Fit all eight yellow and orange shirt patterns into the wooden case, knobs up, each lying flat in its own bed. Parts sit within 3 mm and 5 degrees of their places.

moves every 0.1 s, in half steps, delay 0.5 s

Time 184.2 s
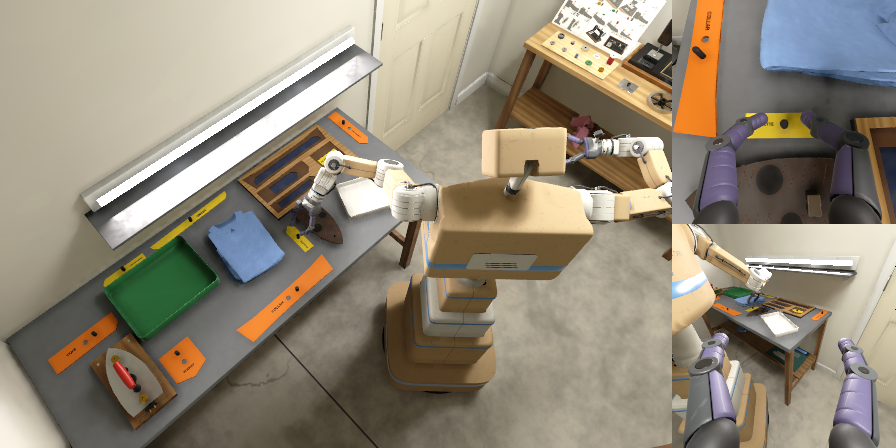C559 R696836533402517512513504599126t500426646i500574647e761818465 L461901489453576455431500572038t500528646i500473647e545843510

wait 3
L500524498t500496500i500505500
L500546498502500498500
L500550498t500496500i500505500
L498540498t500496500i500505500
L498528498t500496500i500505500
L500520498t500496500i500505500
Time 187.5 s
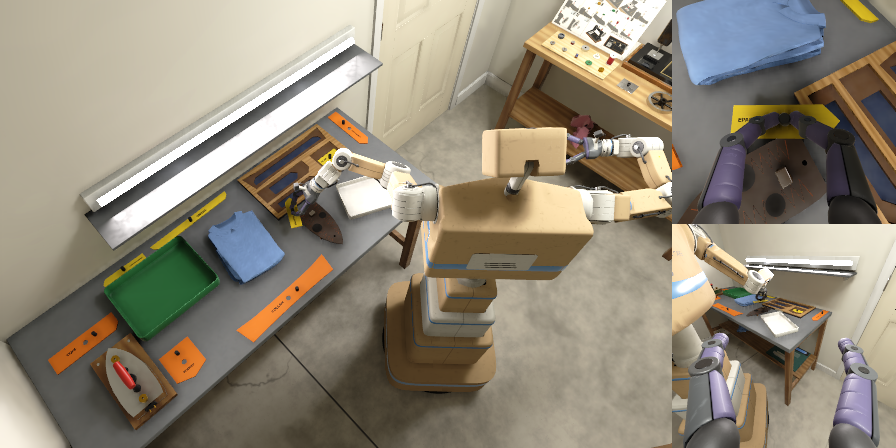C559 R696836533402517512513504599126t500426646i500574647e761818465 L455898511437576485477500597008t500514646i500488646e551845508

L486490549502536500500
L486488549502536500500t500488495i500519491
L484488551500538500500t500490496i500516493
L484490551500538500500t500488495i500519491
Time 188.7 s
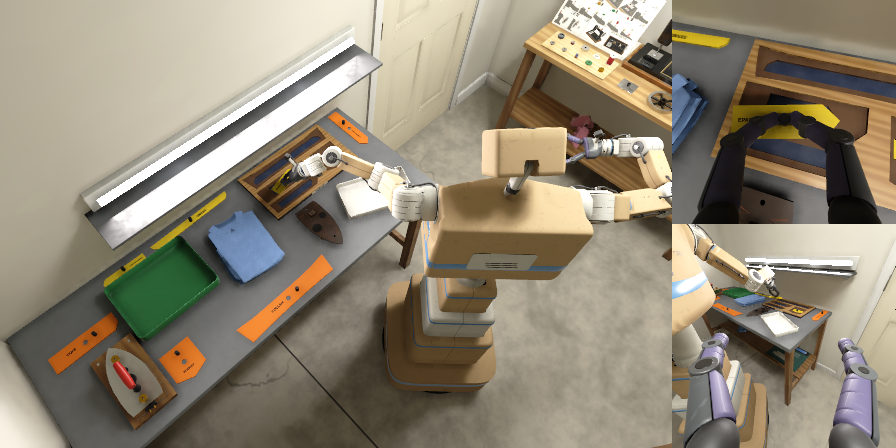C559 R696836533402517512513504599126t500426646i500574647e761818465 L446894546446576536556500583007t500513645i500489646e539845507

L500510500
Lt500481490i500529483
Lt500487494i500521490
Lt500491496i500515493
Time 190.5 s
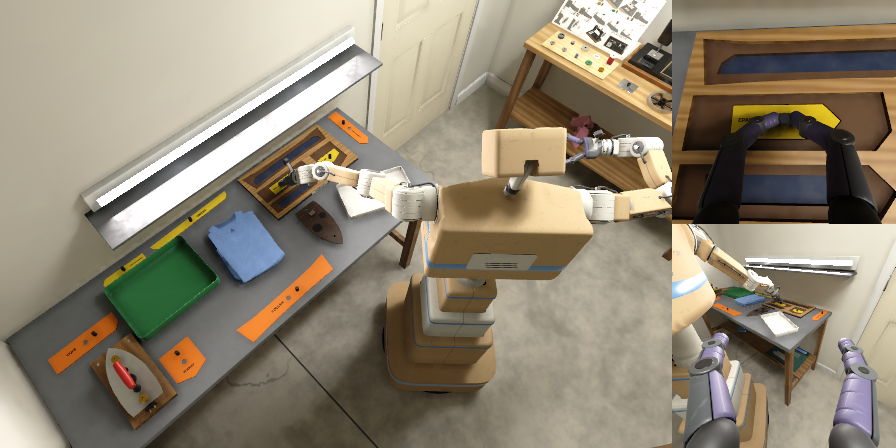C559 R696836533402517512513504599126t500426646i500574647e761818465 L444912554453576545570501571008t500514646i500489646e529847502

Lt500503500i500497500
L500498498t500505500i500495500
L500492498t500514500i500485500
L498480496t500511500
L494466490502502502500i500490500
L479456473508508506500
L464452454515514511500
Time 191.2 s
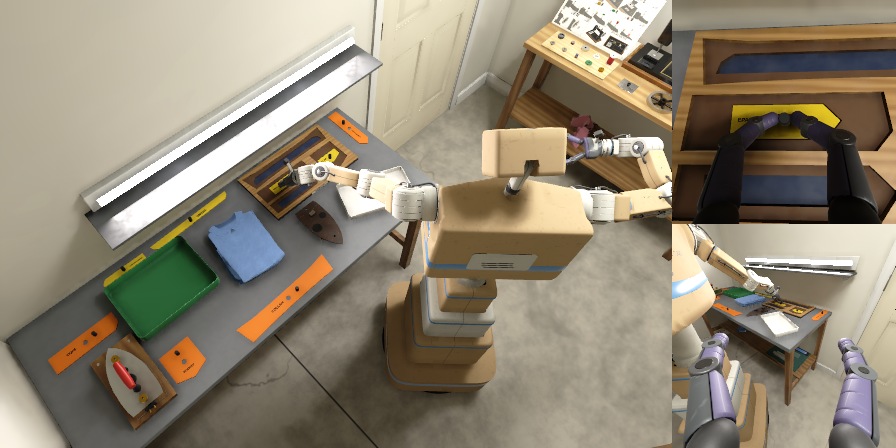C559 R696836533402517512513504599126t500426646i500574647e761819465 L444912554453576545570501571014t500517646i500486646e529847502

L455460442519518513500
L451470438519520515500
L451476438519518515500
L457478444519516513500
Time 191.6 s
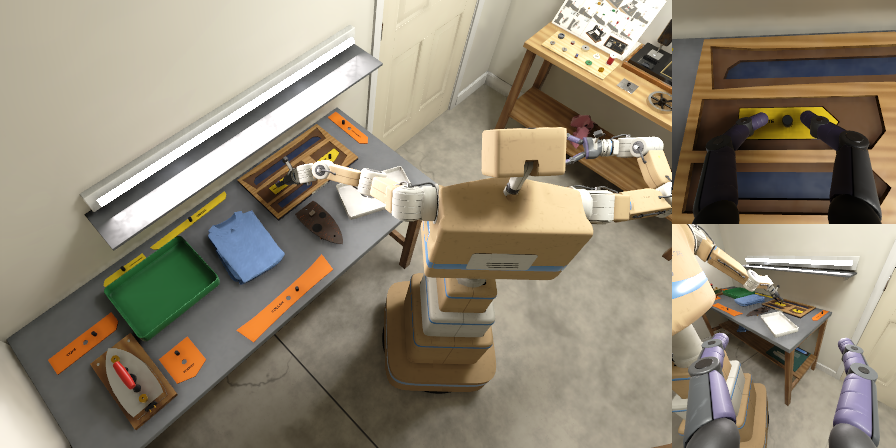C559 R696836533402517512513504599126t500426646i500574647e761818465 L442906552453574548572501569038t500528646i500473647e531847502

L474486467512510507500
hold
hold
hold
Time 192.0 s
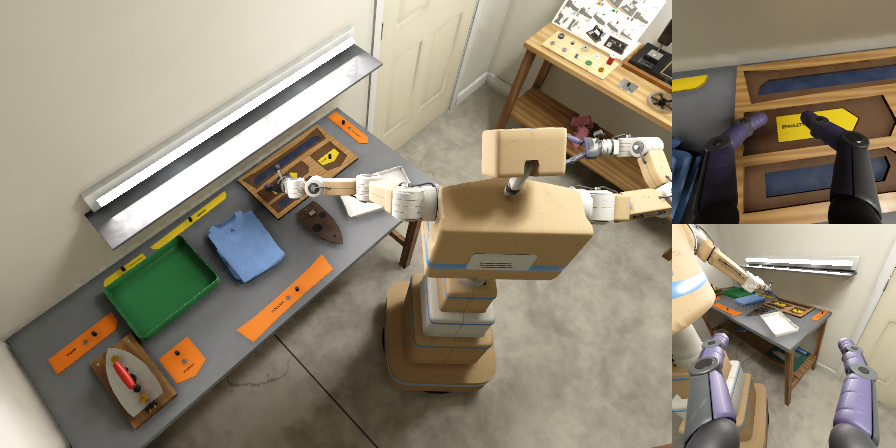C559 R695836533402517512513504599126t500426646i500574647e761818465 L432899540454562563581500559038t500528646i500473647e525849498

hold
L500496498
hold
L502494498
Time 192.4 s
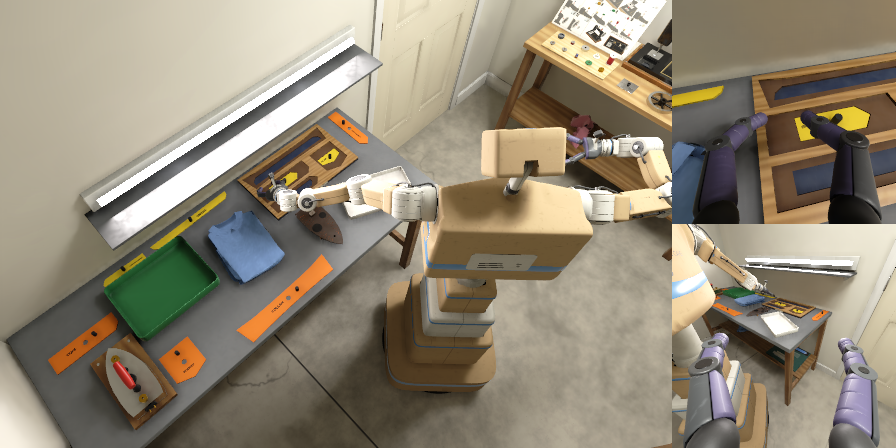C559 R695836533402517512513504599126t500426646i500574647e761819465 L429898536455557568583500555038t500528646i500473647e521848496

hold
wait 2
B499502502
B495507509
B488514519
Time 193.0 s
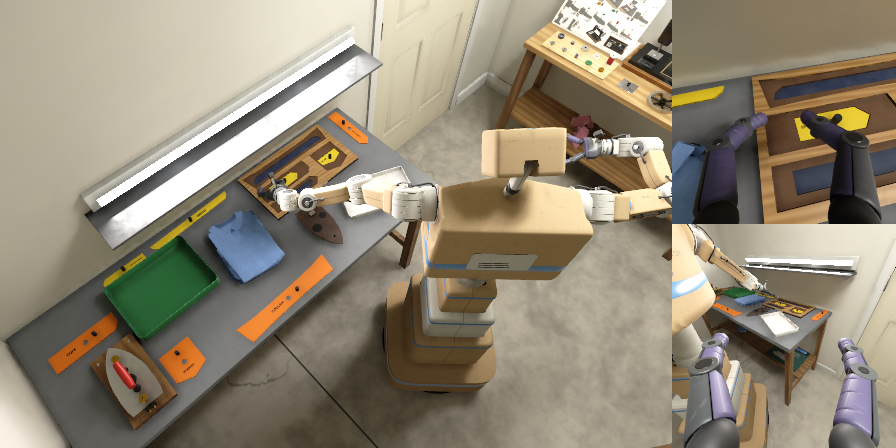C559 R695836533402517512513504599126t500426646i500574647e761819465 L429897536454557568583500556038t500528646i500473647e521848497

B482522528
B477529536
B471535545
B467539551
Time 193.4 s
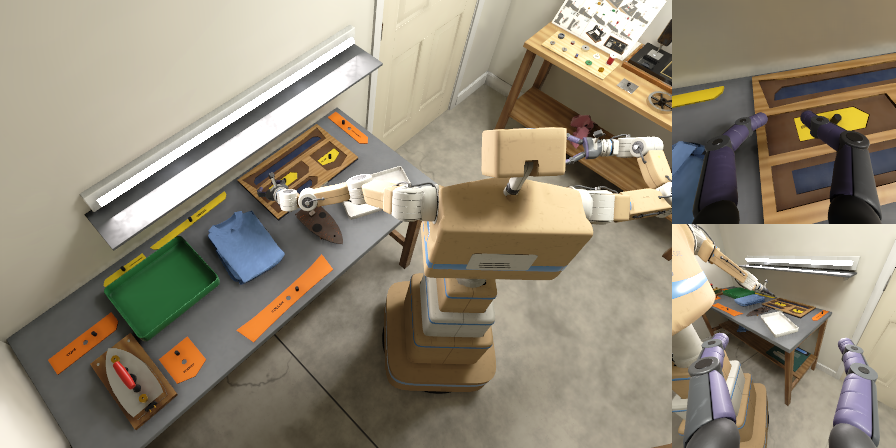C559 R695836533402517511512504599126t500426646i500574647e760818466 L428897535454557568583500556038t500528646i500473647e519848495

L500498498 B464543555
B462546559
B462546559
B462545559
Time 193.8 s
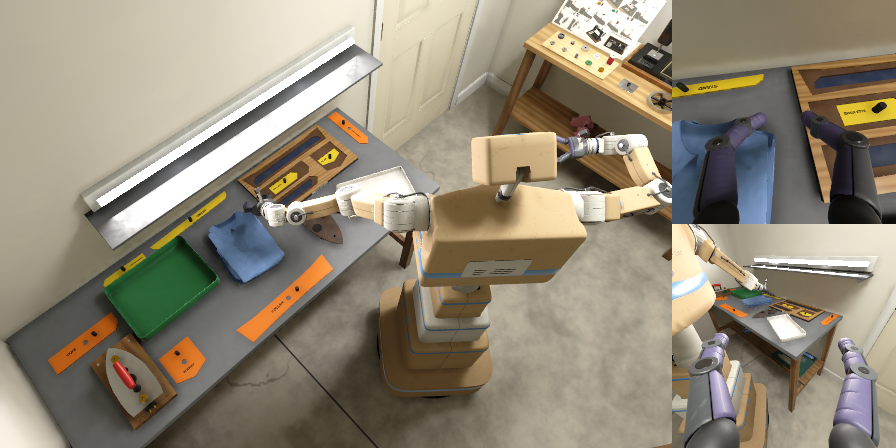C559 R676836531401517502503504600126t500426646i500574647e745818470 L410897508448557563577500563038t500528646i500473647e502848474

B463543557
B466540552
B471535545
B476530538
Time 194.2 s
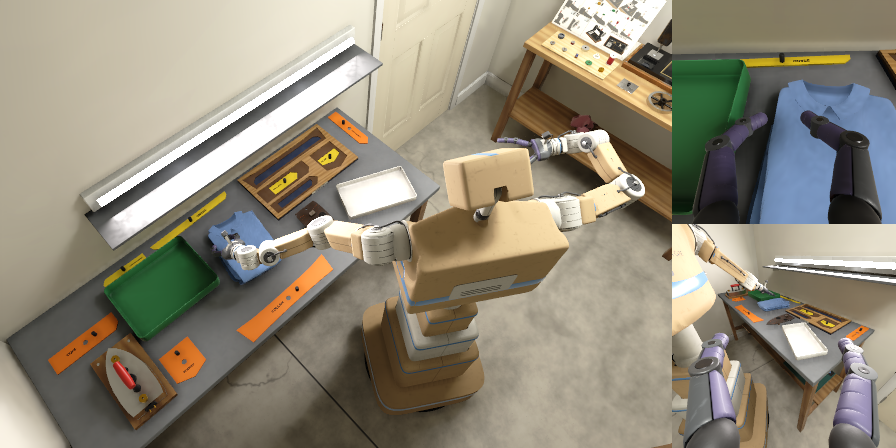C559 R642836523402517486486504599126t500426646i500574647e720818475 L383897456438557554566500575038t500528646i500473647e480848437

B481523530
B487516521
B493509511
hold
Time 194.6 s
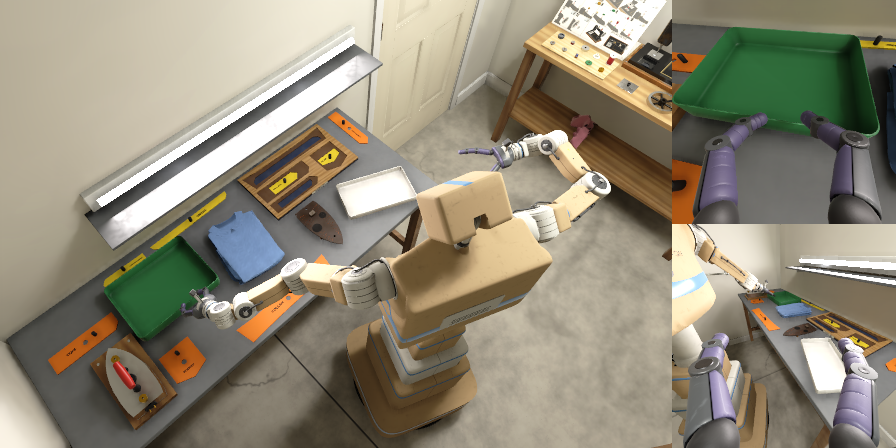C559 R610836509406517470470504595126t500426646i500574647e696818475 L366898401430557543553500585038t500528646i500473647e466848400

hold
hold
hold
L502502494i500501500
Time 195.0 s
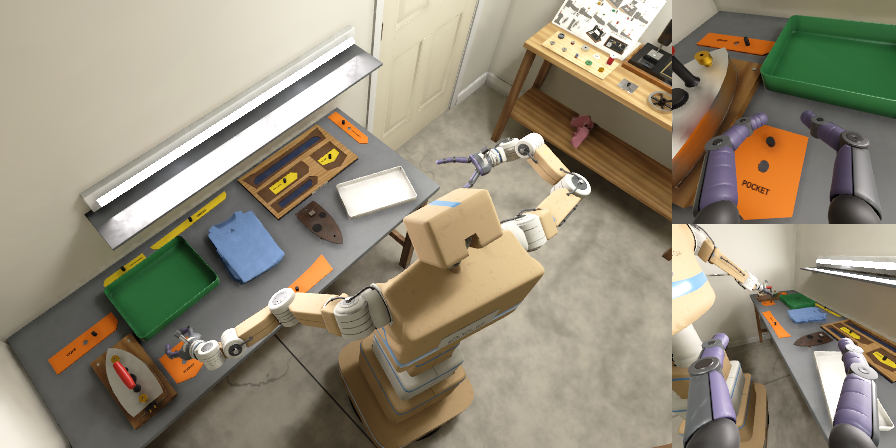C559 R596836501409517463463504593126t500426646i500574647e686819474 L362897374427557538546500589038t500528646i500473647e462848384

L501524488500498500500t500496500i500505500
L501548482
L501558486500498500500t500496500i500505500
L502556492t500496500i500505500
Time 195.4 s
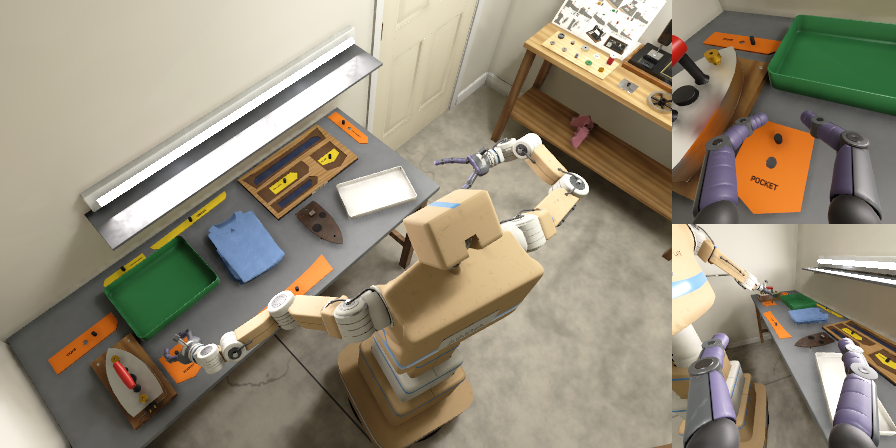C559 R596836501409517463463504593126t500426646i500574647e686819474 L362897374427557537545500589038t500528646i500473647e461848384

L502544498t500496500i500505500
L502528498t500496500i500505500
L502514500t500496500i500505500
Lt500496500i500505500
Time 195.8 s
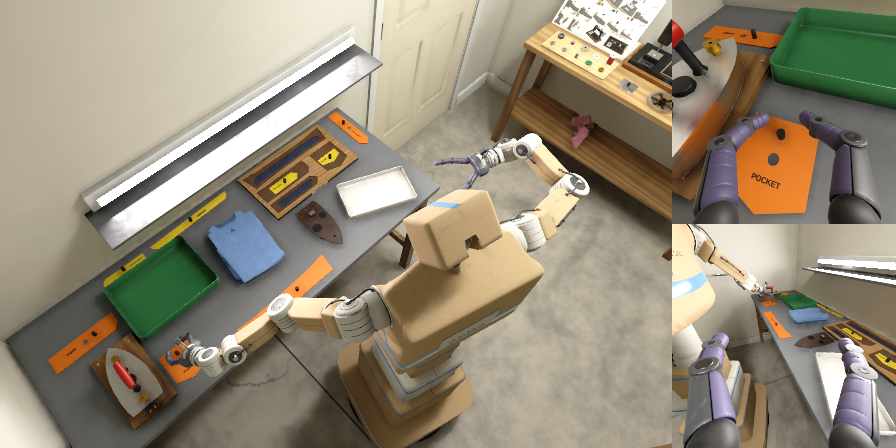C559 R596836501409517463463504593126t500426646i500574647e687819474 L362904371427557537545500590031t500524646i500476647e461850379

Lt500496500i500505500
Lt500496500i500505500
Lt500496500i500505500
Lt500496500i500502500
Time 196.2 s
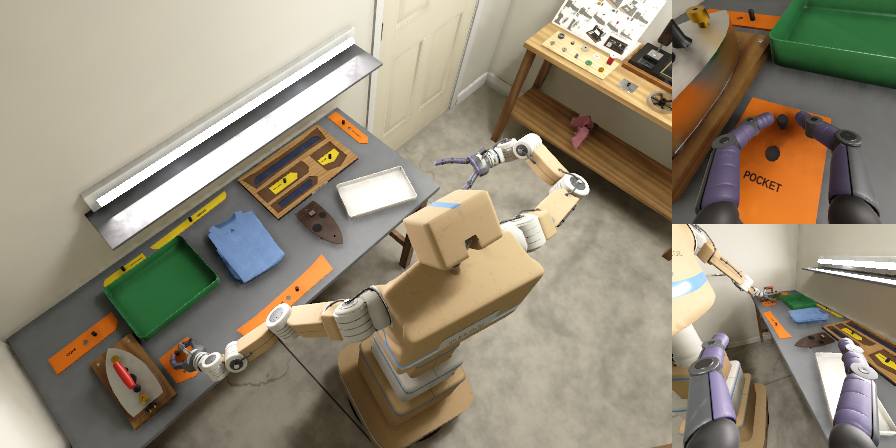C559 R596836501409517463463504593126t500426646i500574647e686819474 L362913371426557536544500590021t500520646i500482647e461851374

Lt500493497i500512495
Lt500485492i500525487
Lt500478488i500534479
Lt500479489i500532481
